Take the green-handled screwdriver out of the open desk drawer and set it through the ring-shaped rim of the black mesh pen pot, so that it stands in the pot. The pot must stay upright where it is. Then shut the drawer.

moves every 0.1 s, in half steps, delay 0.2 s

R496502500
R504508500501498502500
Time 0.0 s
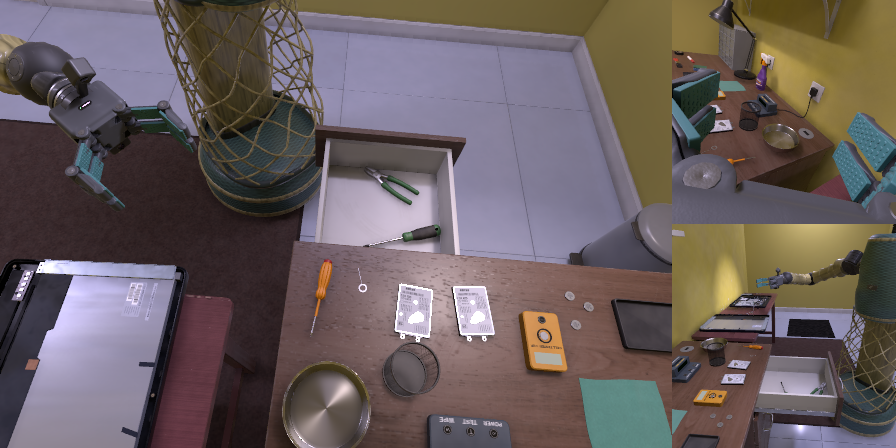C563 R447604318577507436436504423112e295619410

R516516503504494505496
R533526507508488510500
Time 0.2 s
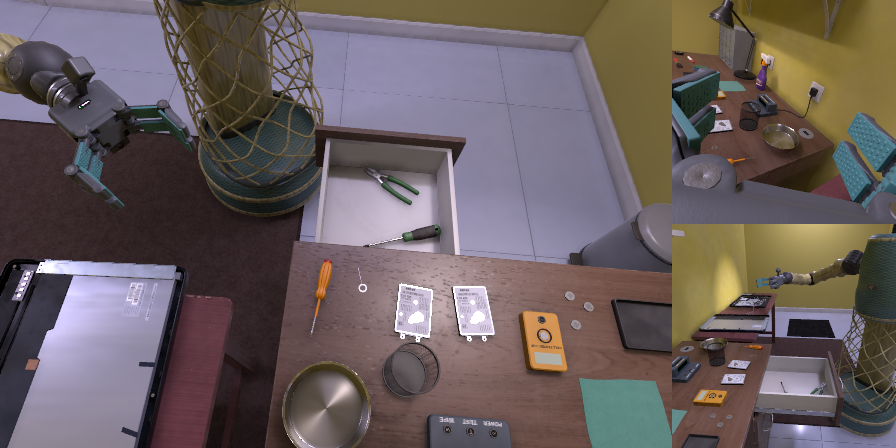C563 R448604319577508437436504423112e295618410

R545536513509484514496
R560546518511480517500
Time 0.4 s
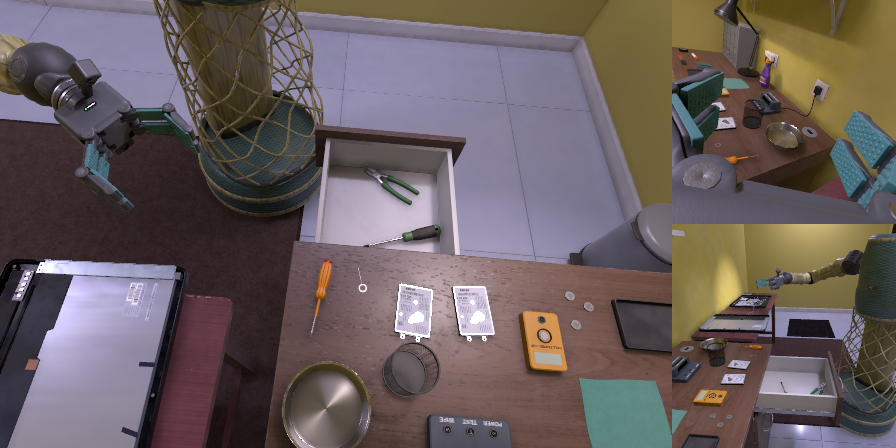C563 R451606320579512440439504421108e295613406

R572554522512476521495
R579558524513472523500
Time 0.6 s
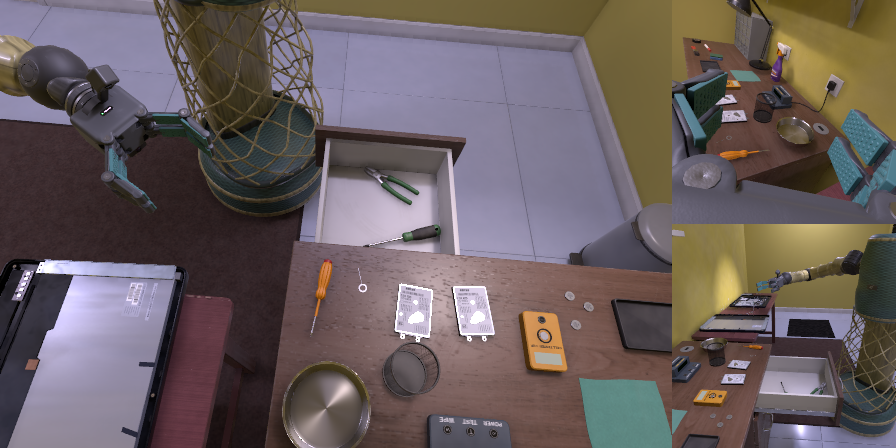C563 R457611322582519446445504417104e296604399

R579560524511472524496
R576560525509476524500
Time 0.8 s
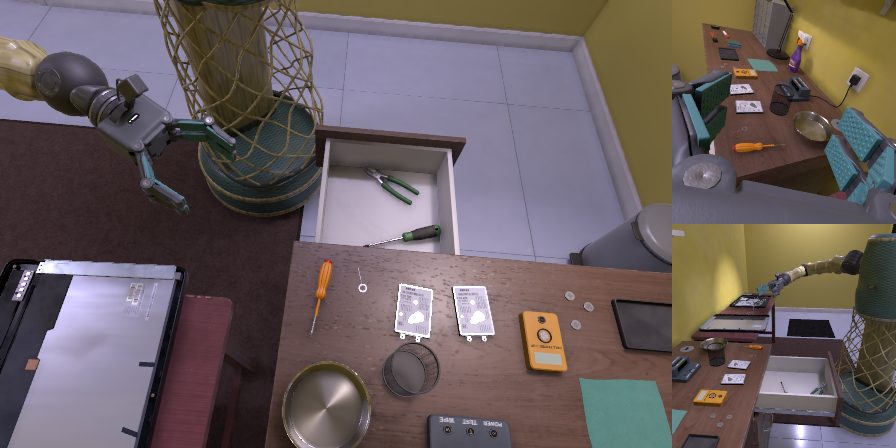C563 R466617324585528456453503412099e301593388

R575560523509476524500
R574560522508476522496
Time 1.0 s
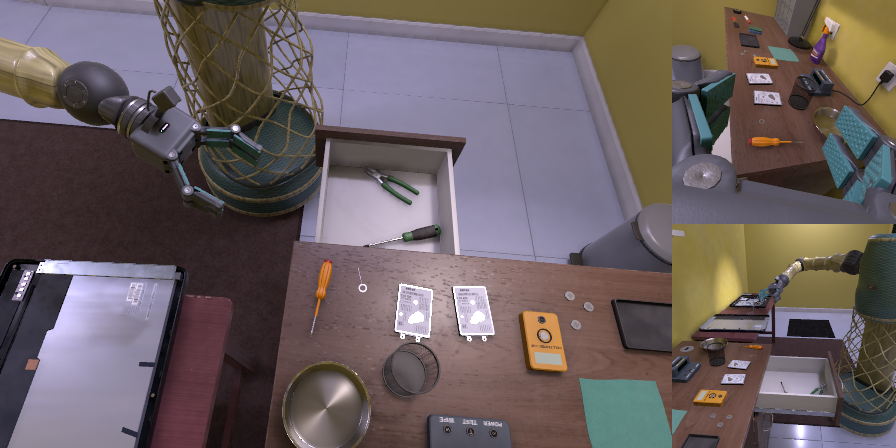C563 R475624327586537465461502408094e308582377

R577564523506476523500
R577566525504478522496
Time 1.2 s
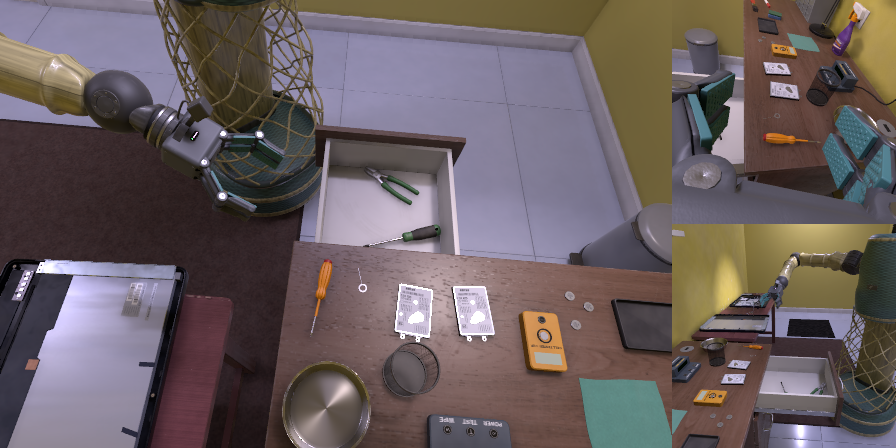C563 R483630330585545473469502405090e318571367

R577568525504478522500
R575568523503478520496
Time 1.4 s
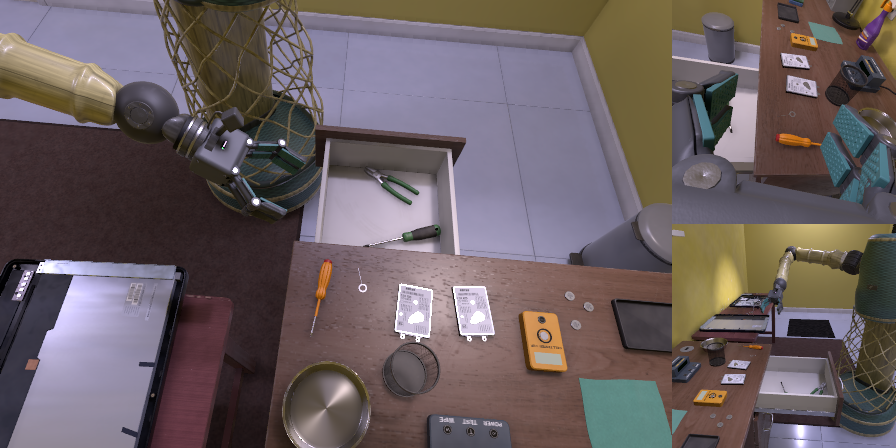C563 R492637333583552481477501403086e331560358

R575566523503480520500
R573570524503482520495
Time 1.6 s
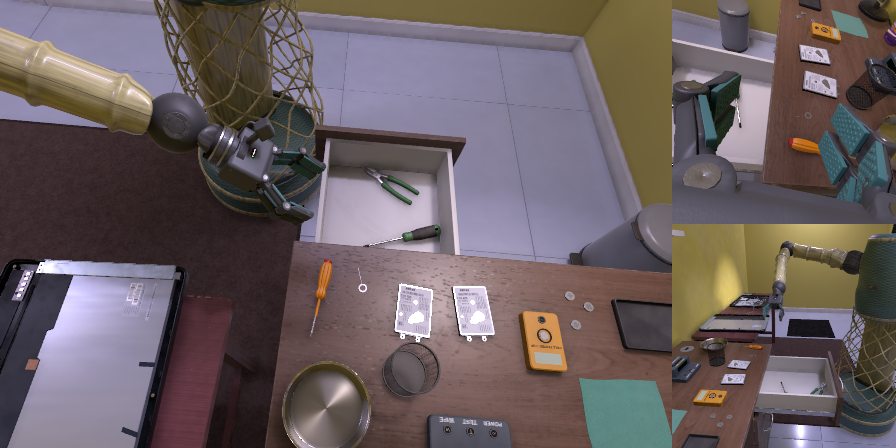C563 R500644336581558489485501401082e346553350

R574568522501482519500
R572568522500482517496
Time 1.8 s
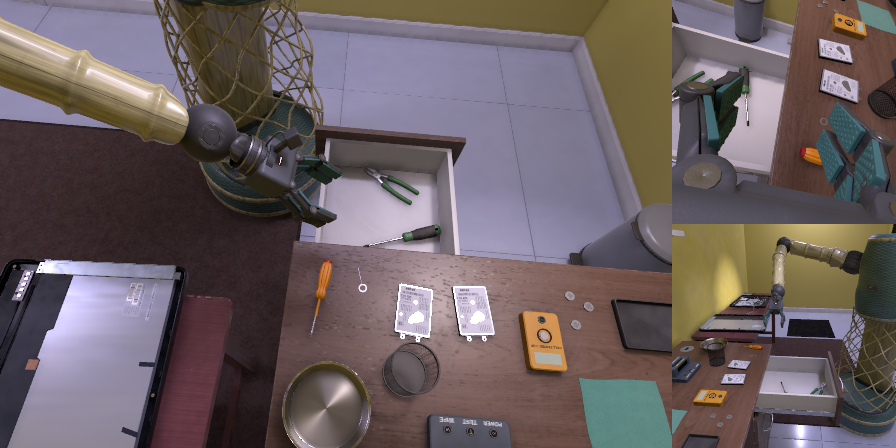C563 R509652338577564495492501400076e362547344

R572570522500482517500
R572572520499484515496
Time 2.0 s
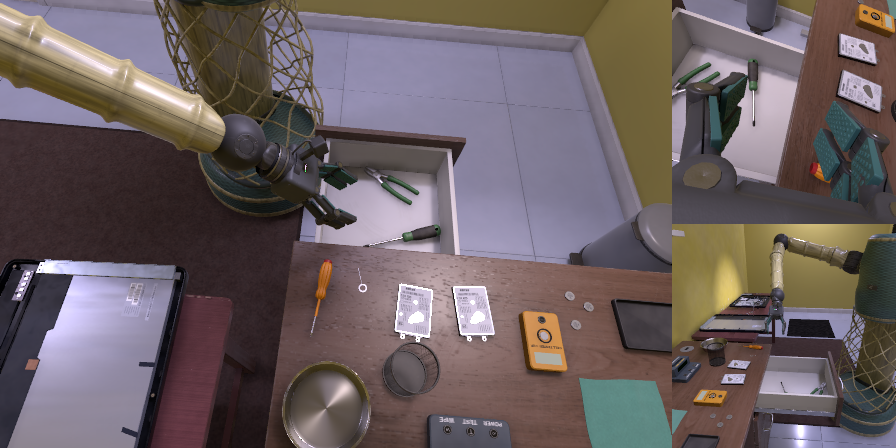C563 R517659341573569500499501400072e379543341

R572572520497486516500
R570572521497486514496
